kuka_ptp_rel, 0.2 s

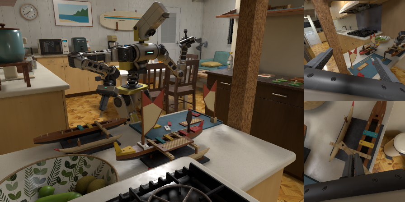R joints 95 123 -110 131 42 -81 -85, 206 -572 905, 10 -56 -82, -98 -17 0, 5. L joints 19 39 45 138 -68 84 -27, 310 239 1211, 57 -82 -7, -77 -50 -38, 110. Torso joints 396. Base. Camera 1042 -1322 1276, -54 79 -29, 82 57 0

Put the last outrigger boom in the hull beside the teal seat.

R: PTP_REL {A1 -1.10, A2 4.19, A3 2.15, A4 -7.49, A5 3.16, A6 11.84, A7 -16.00}
R: GRIP(0.0)
L: PTP_REL {A1 0.05, A2 0.06, A3 0.03, A4 0.02, A5 0.05, A6 -0.01, A7 0.08}
